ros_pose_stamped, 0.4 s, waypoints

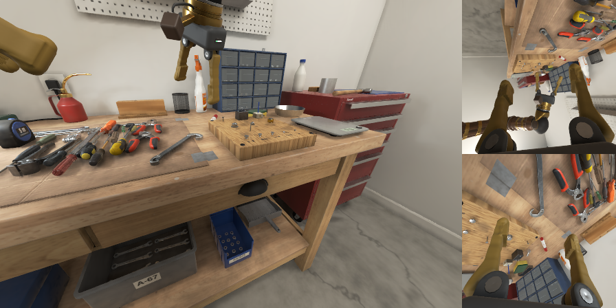R 567 -119 153, 41 9 -91, 78 48 40, 100. L 411 82 191, 45 -64 -63, 82 57 2, 100. Camera 173 -37 172, 82 -36 -44, -40 -92 1
right_pose: {position: {x: 0.5671, y: -0.1186, z: 0.1526}, orientation: {x: 0.489, y: 0.845, z: 0.145, w: 0.158}}
right_gripper: {position: 0.1000}
left_pose: {position: {x: 0.4112, y: 0.0822, z: 0.1907}, orientation: {x: 0.425, y: 0.795, z: -0.193, w: 0.387}}
left_gripper: {position: 0.1000}

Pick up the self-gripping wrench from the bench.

right_pose: {position: {x: 0.5752, y: -0.1034, z: 0.1395}, orientation: {x: 0.456, y: 0.873, z: 0.111, w: 0.135}}
right_gripper: {position: 0.0600}
left_pose: {position: {x: 0.4111, y: 0.0822, z: 0.1904}, orientation: {x: 0.425, y: 0.796, z: -0.193, w: 0.387}}
